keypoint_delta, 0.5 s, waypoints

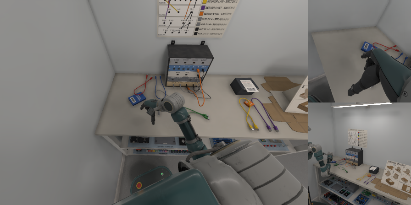R -41 551 299, -24 95 -18, -60 0 80, 72, tips 15 -12 123, 15 106 124, 7 44 74, -10 40 66, -21 39 60. Base. Camera 633, 0 82 58, 100 0 0

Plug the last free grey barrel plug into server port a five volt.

R504501525515501521517501461t500516501i500484501m500500500r500501499l500500500
